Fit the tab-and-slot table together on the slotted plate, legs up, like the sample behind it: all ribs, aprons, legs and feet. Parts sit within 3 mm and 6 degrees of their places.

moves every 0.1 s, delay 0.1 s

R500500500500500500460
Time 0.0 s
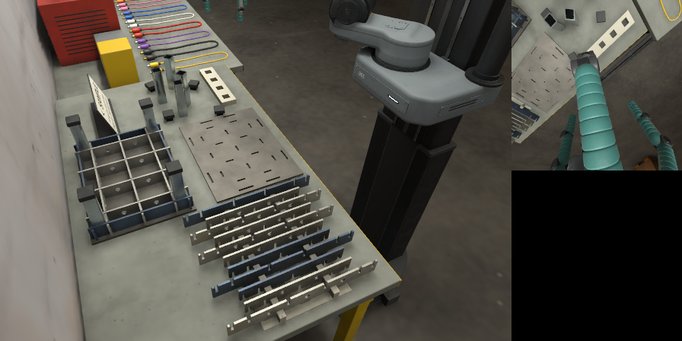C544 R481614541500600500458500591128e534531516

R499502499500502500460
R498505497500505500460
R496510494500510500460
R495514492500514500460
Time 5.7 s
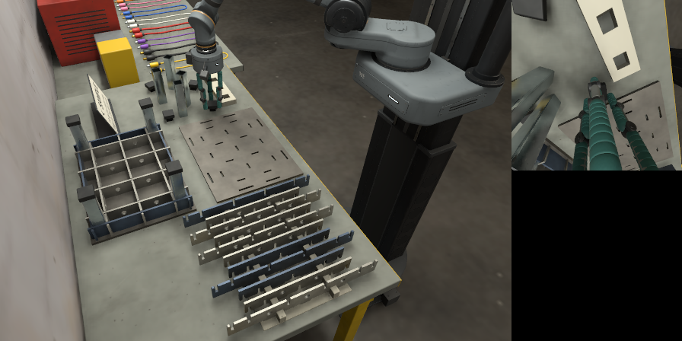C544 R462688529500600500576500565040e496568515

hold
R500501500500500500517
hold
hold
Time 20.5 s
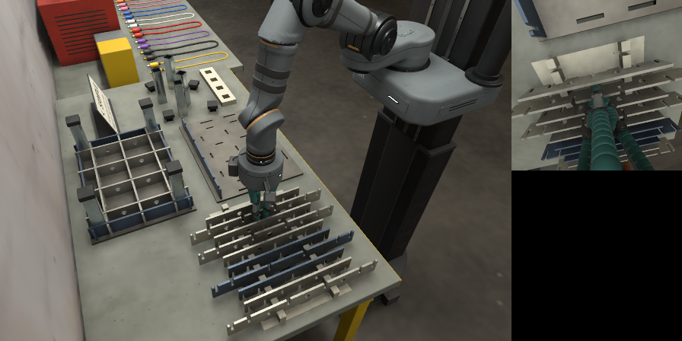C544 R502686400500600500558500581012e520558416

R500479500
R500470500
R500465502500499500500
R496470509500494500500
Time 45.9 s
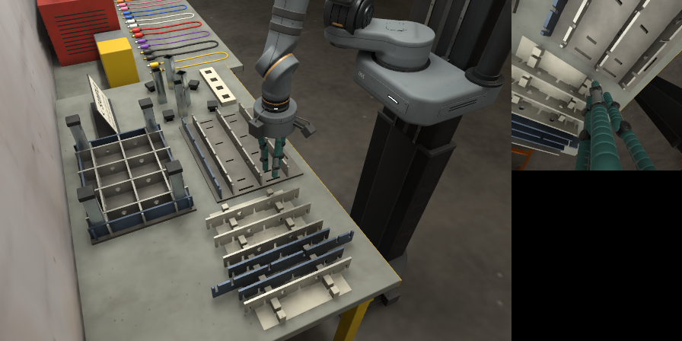C544 R511672426500600500482500598024e528546450

R505500450500519501500
R505500450499519501500
R505500451499519500500
R505500452500519500500
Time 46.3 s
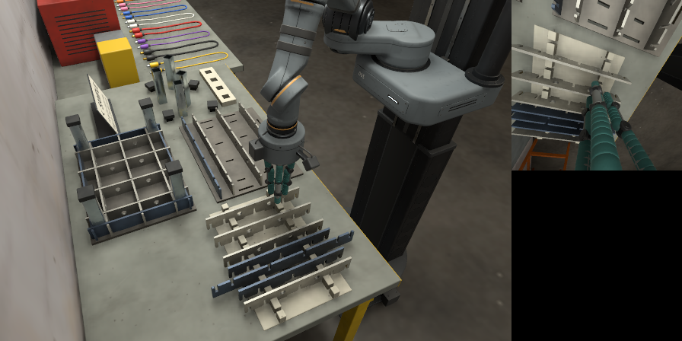C544 R513672404500600500512500599024e530550435

R505500450499519501500
R505500450499519501500
R505500451499518500500
R505502454499517500500
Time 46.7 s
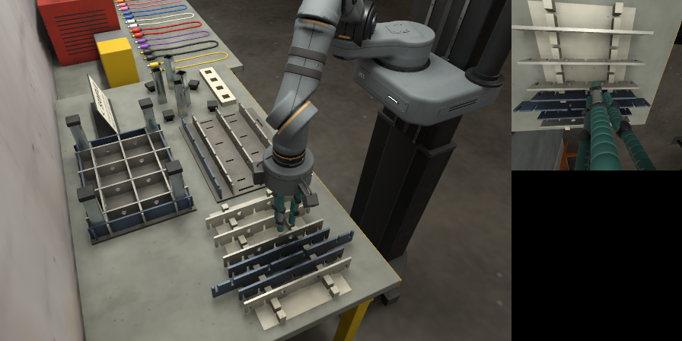C544 R516672382500600501540499592024e533556421

R504504460500515501500
R503506473500510501500
R501508484499506501500
R500505494
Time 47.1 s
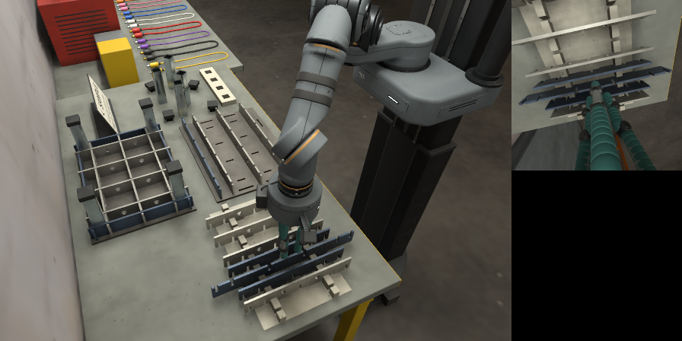C544 R517675367500600501557499582024e535563409

hold
hold
R500507501
R500515501499499500500
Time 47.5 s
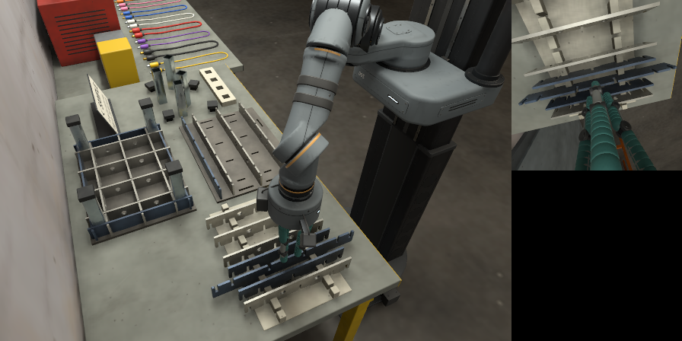C544 R517676366500600500558500581024e535564408

R499520500e497514499
R500521500e498515499
R500516500
R500511500500500500476
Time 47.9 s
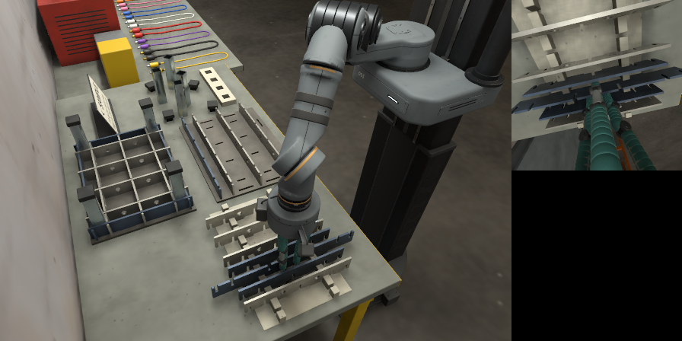C544 R517684366500600500558500582024e534570406

R500506500
hold
R500500500
hold
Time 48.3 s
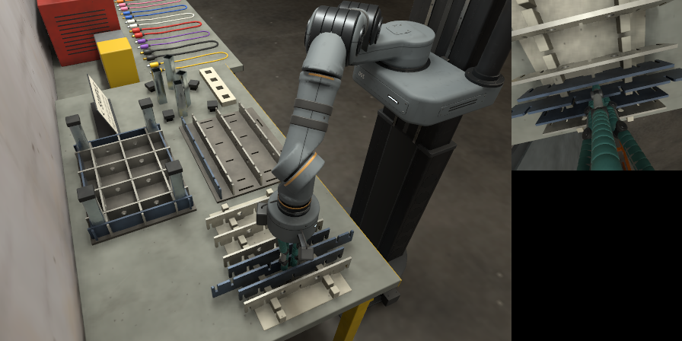C544 R517687366500600500558500582012e534572406

hold
hold
hold
R500490500
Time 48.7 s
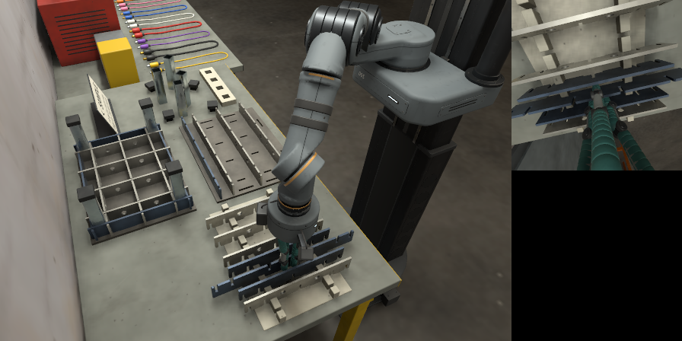C544 R517687366500600500558500581011e534572406

R500479500
R500468500
R500464503
R500468515500495500500
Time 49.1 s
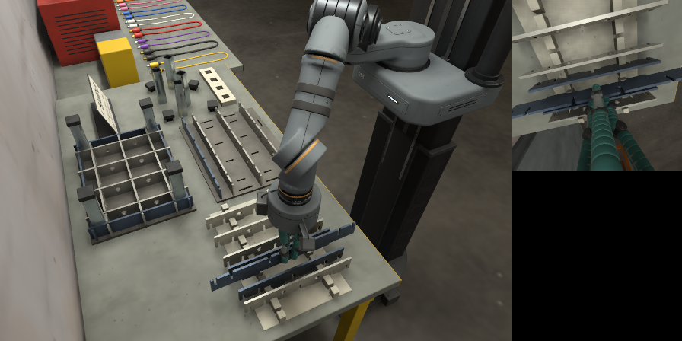C544 R517677366500600499558501582011e535567408

R499478529500489500500
R498487541500485500500
R498493548501483499500
R499497550501483499500
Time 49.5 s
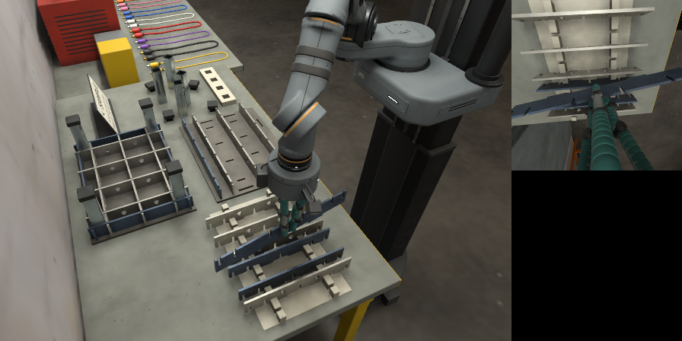C544 R517669380499600498542502591011e535555418

R499498550501483499500
R499498549502482500500
R499498549502482500500
R499499550501483499500
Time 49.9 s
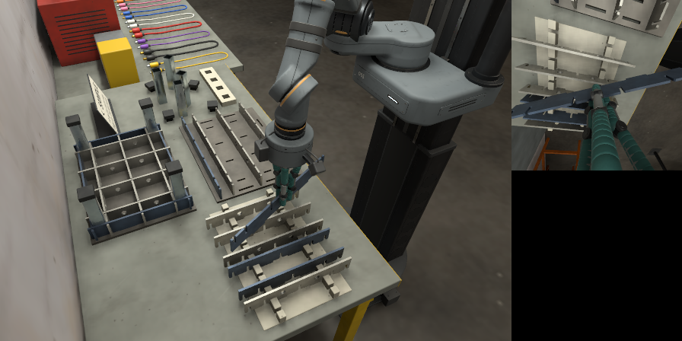C544 R516669402499600499514501599011e533548433

R498499550501483499500
R498498550501483499500
R499498549501482500500
R499498549501482500500e498494533
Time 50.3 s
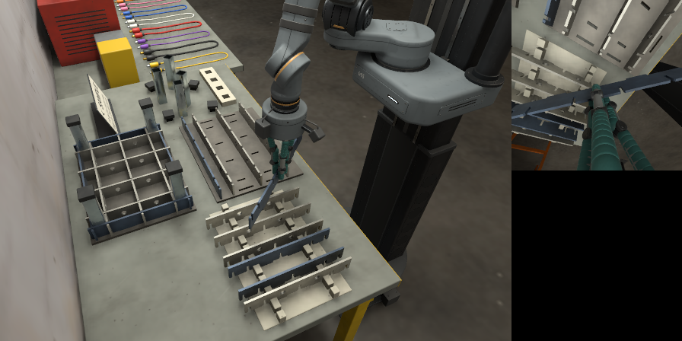C544 R515669424500600498486501599011e532543447

R499498549502483499500
R498498550501483499500
R498499549501483500500
R499499549501482500500
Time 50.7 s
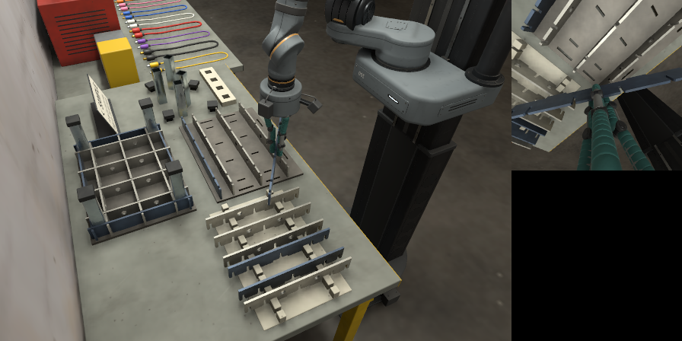C544 R515669446500600499459501591011e530540462

R499498549501482500500
R499498550501483500500e502498538
R499500550501482500500e504502540
R499504550500482500500e501506539
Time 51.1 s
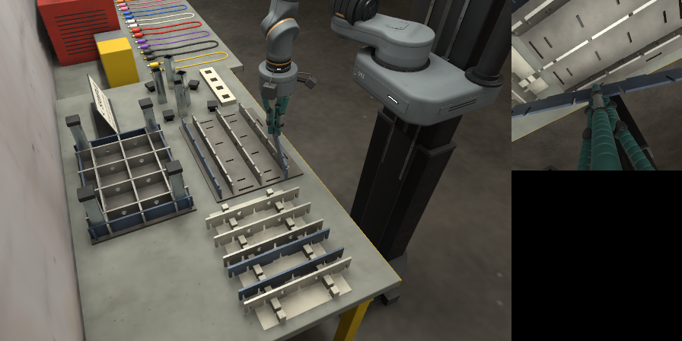C544 R514669468500600500435500576011e530539477

R499509547500484500500e498509535
R499519535500488500500e494518525
R499527521500492500500e488525512
R499525510501496501500
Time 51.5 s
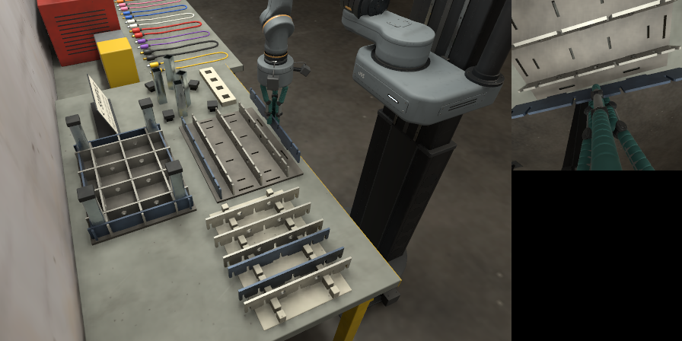C544 R514676486500600499420501560011e529544492

R499516502
R500507499500500500500
hold
hold
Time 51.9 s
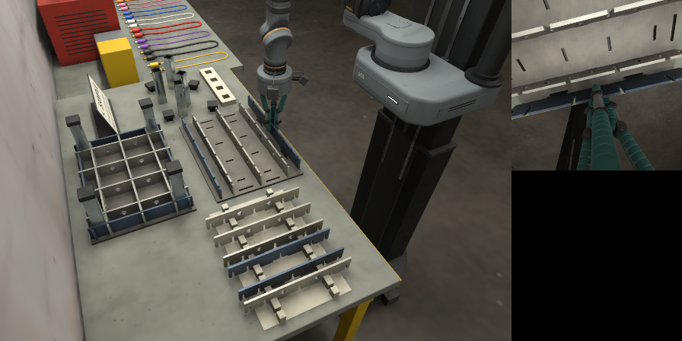C544 R513683487500600500419500558011e524551491

Re507499505
hold
hold
R500501500
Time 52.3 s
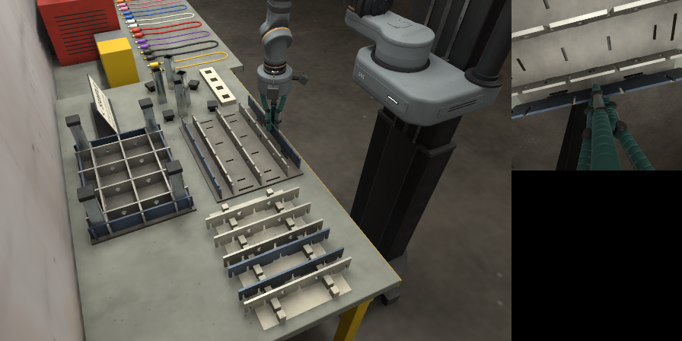C544 R514683487500600499419500558011e525551492

R501504500
R501504500
R501503500
R501503500
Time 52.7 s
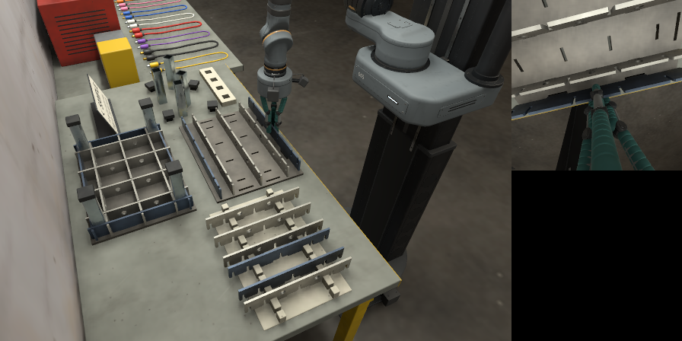C544 R514685487500600499419500558011e525553492

R500504500
R500503500
R501502500
R501501500
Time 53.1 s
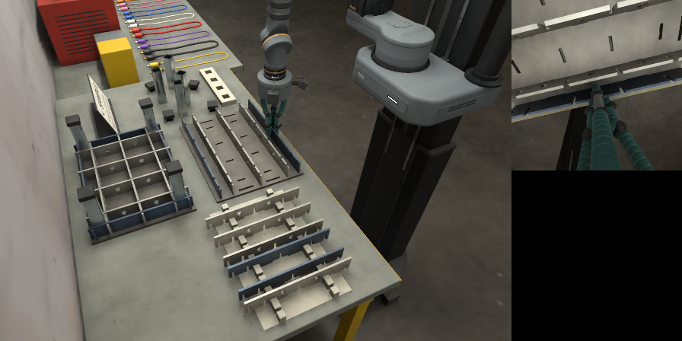C544 R514687487500600500419500558011e524555492

hold
hold
R500501500500500500513
hold
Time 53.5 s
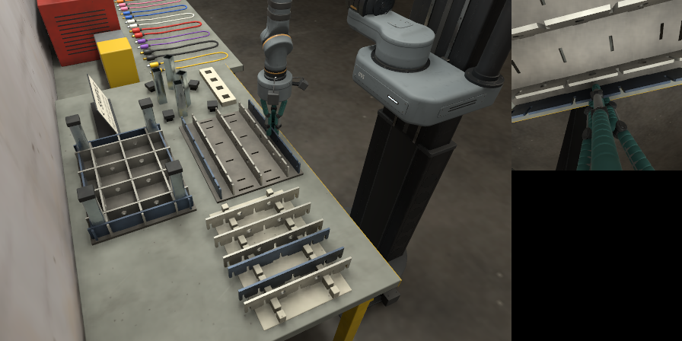C544 R514687487500600499419500558011e524555492

hold
hold
R500500500
hold
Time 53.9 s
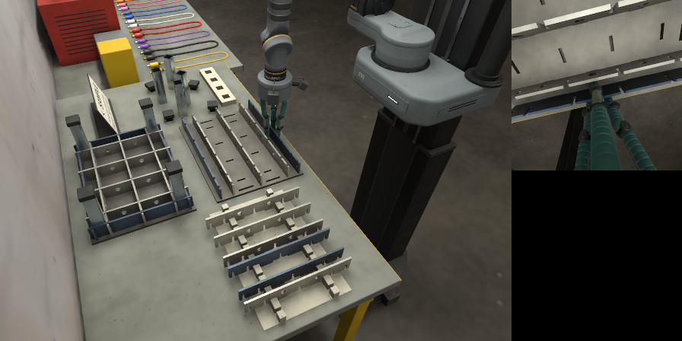C544 R514688487500600499419500558024e524556492

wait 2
R500489500
R500478498e510480502
R499470487500505500500e515475496
R499469475500510499500e517475490
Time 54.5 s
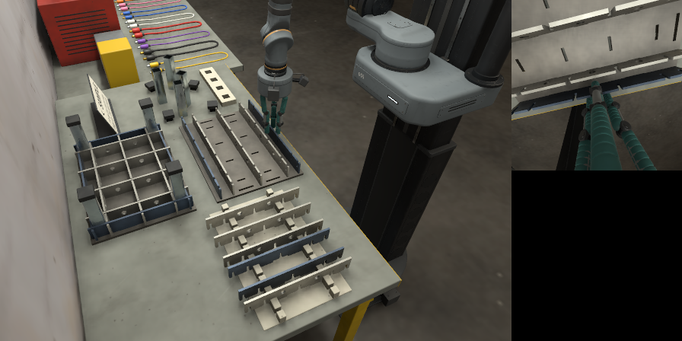C544 R514683487499600499419500558024e526551492

R498480462501514499500
R497493452501518500500
R497500449500519500500
R498500449500519500500
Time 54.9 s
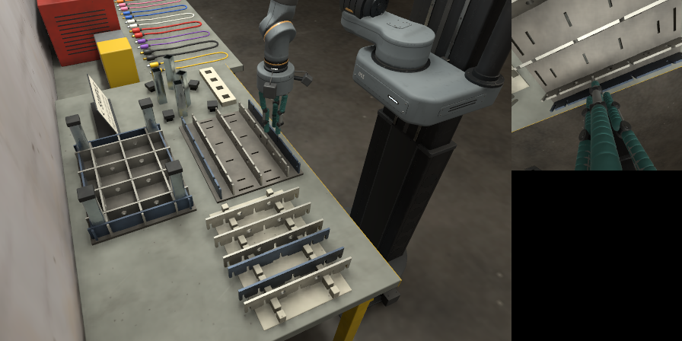C544 R513674472499600500433500574024e531545483

R498500450500519500500
R498500450499519500500
R498500450499519500500
R498500450499519500500
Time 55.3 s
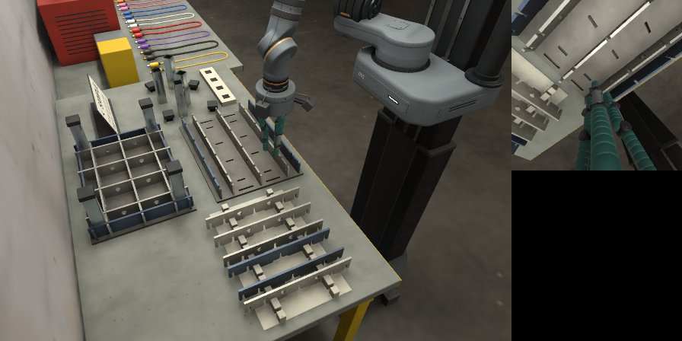C544 R512674449500600501457499590024e531547468

R498500450499519500500
R497500451499519500500
R497500450500519500500e500514472
R497500450500519501500
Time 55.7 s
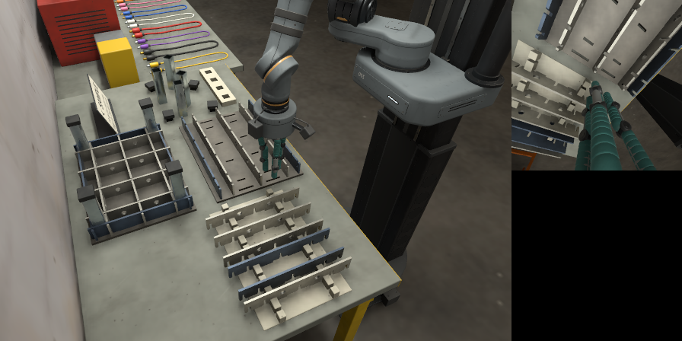C544 R511674427500600500486500599024e530551454

R498500451499519501500
R498500451499519501500
R497500450499519500500
R497500450499519500500
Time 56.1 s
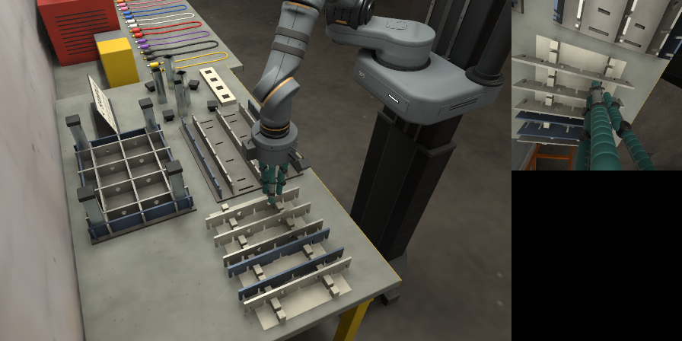C544 R510674405500600501515499599024e530558440

R497500450499518501500
R498500451500518501500
R498501454500517501500
R498503460499515501500
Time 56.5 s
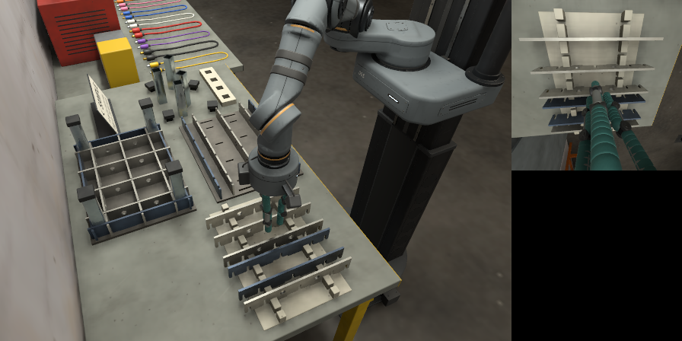C544 R508674383501600501543499590024e529565425

R498506473499510501500
R498509486499505501500
R499506494499502501500
hold
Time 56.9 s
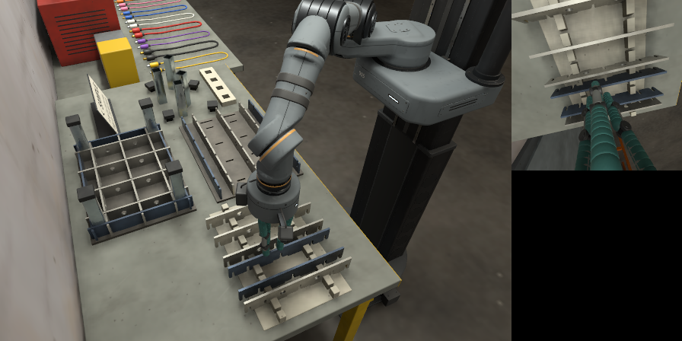C544 R508676370500600501558499582024e529572415

R500500500
hold
R500501500
R500507501
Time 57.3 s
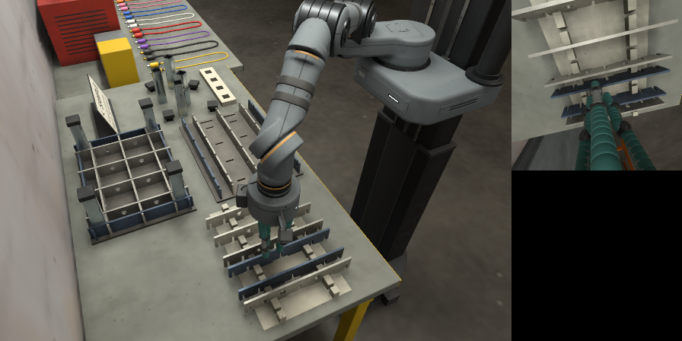C544 R507677369500600500558500581024e529572415

R500514501499500500500
R500519501
R500521500
R500517500
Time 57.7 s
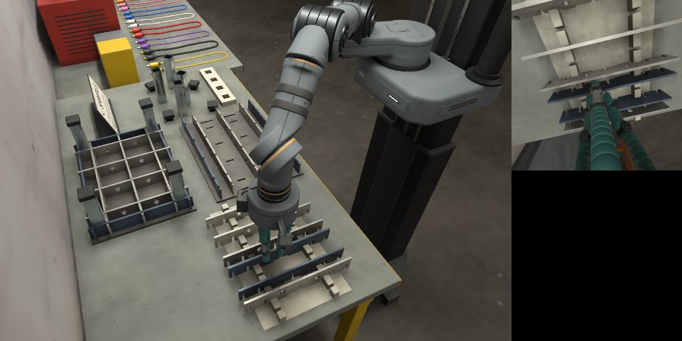C544 R508682370500600500558500581024e529576414

R500511500500500500476
R500505500
R500502500
hold
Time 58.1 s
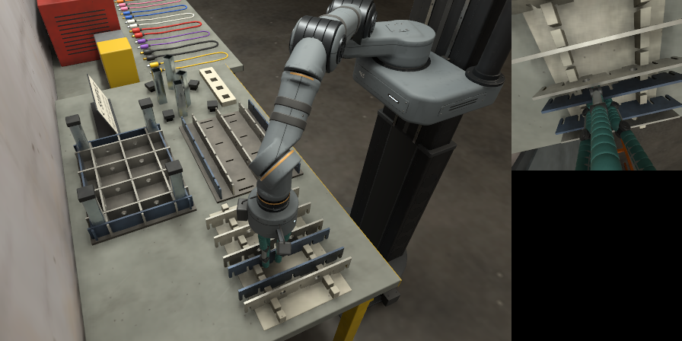C544 R508688370500600500558500581018e528579413

hold
hold
hold
R500490500
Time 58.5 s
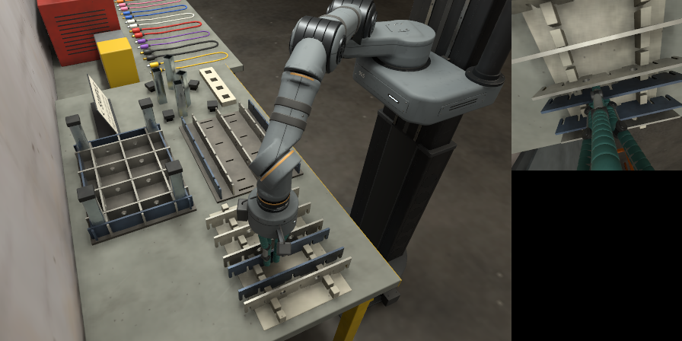C544 R508688370500600500558500581011e528580413

R500479500
R500469500
R500465503
R496466513e500477517
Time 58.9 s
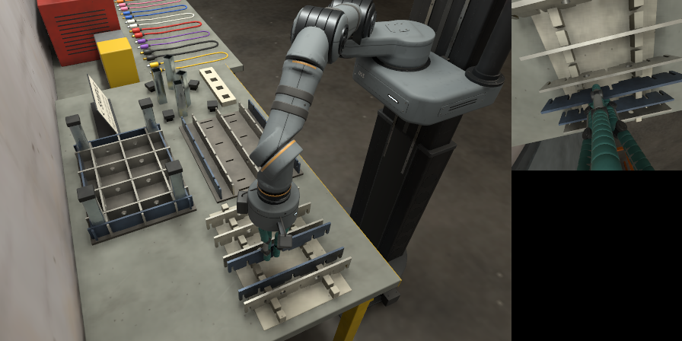C544 R507680370499600499558501582011e529574415

R492472525
R487482539
R484491548
R483497551
